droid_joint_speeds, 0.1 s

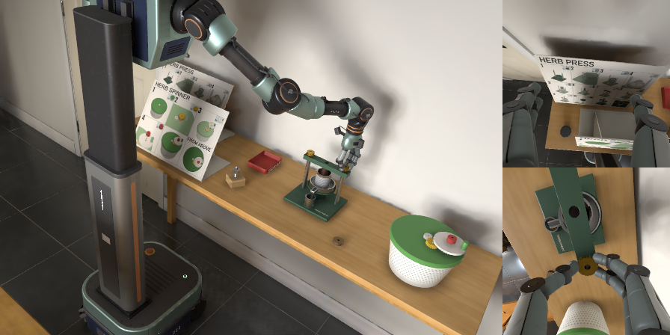R joints 22 45 49 41 -81 -17, 447 -627 974, 0 0 -100, 98 -19 0, 19, tips 0 -18 144, 12 18 146, -12 18 146. L joints -3 10 139 7 -106 100, 441 259 1162, 50 2 -87, 5 -100 0, 126, tips 0 75 145, 12 -74 147, -12 -74 147. Torso joints 930. Base. Camera -927 -1119 1862, 69 46 -55, 60 -79 10

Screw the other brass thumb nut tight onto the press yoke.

[0.04, -0.01, -0.05, -0.01, -0.01, 2.07, 0.97, 0.000, 0.000, 0.000, 0.000, 0.000, 0.000, 0.000, 0.000, 0.000, 0.00, 0.01, 0.00, 0.01, 0.00, 0.01, 0.00, 0.000, 0.000, 0.000, 0.000, 0.000, 0.000, 0.000, 0.000, 0.000, 0.000, 0.000, 0.000, 0.00]
